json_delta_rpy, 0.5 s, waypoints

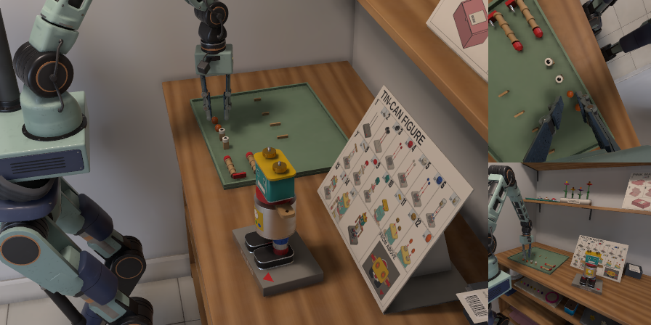R 435 161 68, 0 0 -100, -98 21 0, 33. Base. Camera 222 -1551 1012, 14 83 -54, 98 -18 -4

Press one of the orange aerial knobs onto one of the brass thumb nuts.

{"arm": {"position": {"x": -0.3, "y": 0.4, "z": -9.1}, "rotation": {"roll": 0.3, "pitch": -0.1, "yaw": -0.1}}, "base": {"forward": -0.1, "left": 0.1, "turn_left": 0.0}}
